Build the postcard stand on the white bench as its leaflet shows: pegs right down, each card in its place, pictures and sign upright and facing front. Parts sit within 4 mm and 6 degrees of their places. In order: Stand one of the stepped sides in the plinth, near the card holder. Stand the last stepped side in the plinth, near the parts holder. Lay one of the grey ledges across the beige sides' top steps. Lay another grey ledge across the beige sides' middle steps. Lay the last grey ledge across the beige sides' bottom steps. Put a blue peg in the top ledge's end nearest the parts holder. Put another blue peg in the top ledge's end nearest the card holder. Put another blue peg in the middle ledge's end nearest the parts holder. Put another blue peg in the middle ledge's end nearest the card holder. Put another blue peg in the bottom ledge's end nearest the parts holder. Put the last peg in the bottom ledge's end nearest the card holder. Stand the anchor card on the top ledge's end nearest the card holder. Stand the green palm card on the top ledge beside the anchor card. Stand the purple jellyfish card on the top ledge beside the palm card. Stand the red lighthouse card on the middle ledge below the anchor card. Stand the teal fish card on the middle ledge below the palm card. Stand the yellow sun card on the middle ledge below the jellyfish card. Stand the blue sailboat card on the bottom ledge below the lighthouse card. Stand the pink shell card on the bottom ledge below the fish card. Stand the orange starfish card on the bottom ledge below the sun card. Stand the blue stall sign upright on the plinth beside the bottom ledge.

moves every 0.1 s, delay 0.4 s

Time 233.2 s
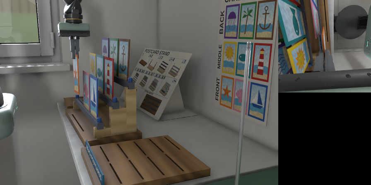C513 R445528513501600491408498460002e386426468

hold
R501499499499500500500
hold
R500500500
hold
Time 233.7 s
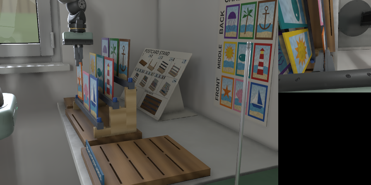C513 R445534518502600492408498460002e391426469

R500503501
R500505501
R500506500
R500505500
R500504501
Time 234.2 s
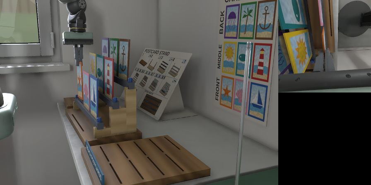C513 R446534518502600491408498460002e392427470

R499503502
R500503501501500500500
R501504499502500500500
R501504497503500501500
R501503497503500501500
